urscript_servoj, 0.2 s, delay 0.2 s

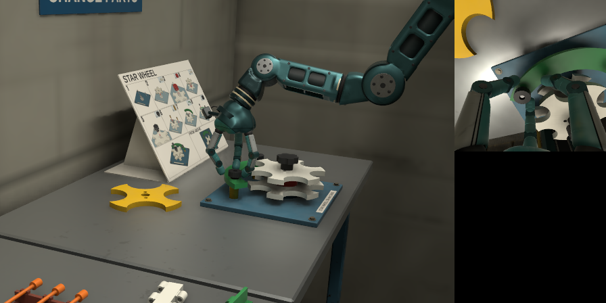R joints -34 22 77 23 -67 143, 458 297 78, -1 -1 -100, -37 -93 1, 45, tips 0 -30 152, 26 15 152, -28 16 153. Torso joints 825. Base. Camera -542 1213 485, 72 -64 -26, -66 -75 5
servoj([-0.5867, 0.3756, 1.3509, 0.4047, -1.1662, 2.4911])
rq_move(178)
set_thumb([0.000, -0.030, 0.152])
set_index([0.026, 0.015, 0.152])
set_middle([-0.028, 0.016, 0.153])
set_torso([0.825])
set_base([0.000, 0.000, 0.0000])

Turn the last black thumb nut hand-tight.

servoj([-0.6712, 0.3684, 1.3669, 0.3591, -1.1323, 2.5780])
rq_move(180)
set_middle([-0.025, 0.014, 0.152])
